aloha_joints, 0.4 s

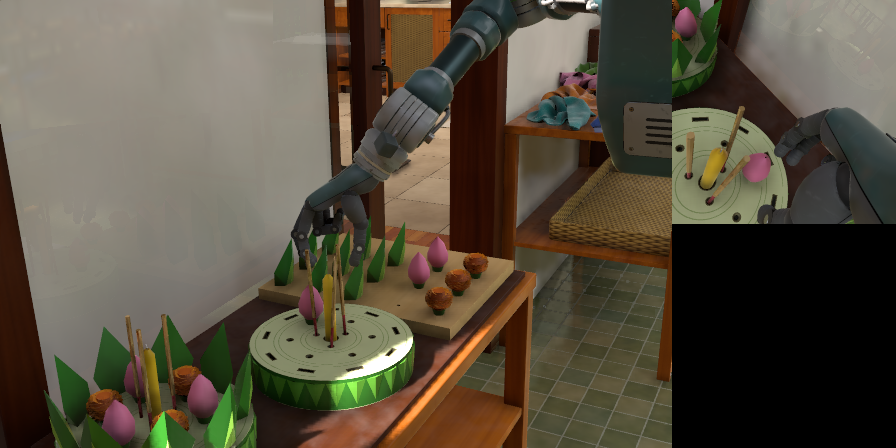R joints 93 39 -123 114 -144 39 -92, 499 -17 154, -6 16 -99, 93 36 0, 47, tips 15 16 124, 24 78 126, 6 78 125, -10 41 65, -22 39 59. Torso joints 821. Base. Camera -67 937 601, 47 -81 -34, -87 -49 -4
[1.616, 0.682, -2.139, 1.990, -2.515, 0.687, -1.613, 0.49, 0.015, 0.016, 0.124, 0.024, 0.078, 0.126, 0.006, 0.078, 0.125, -0.010, 0.041, 0.065, -0.022, 0.039, 0.059, 0.821, 0.000, 0.000, 0.000]

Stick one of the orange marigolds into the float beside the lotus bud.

[1.498, 1.049, -2.092, 2.191, -2.555, 0.624, -1.914, 0.49, 0.015, 0.016, 0.124, 0.024, 0.078, 0.126, 0.006, 0.078, 0.125, -0.010, 0.040, 0.065, -0.021, 0.039, 0.058, 0.819, 0.000, 0.000, 0.000]
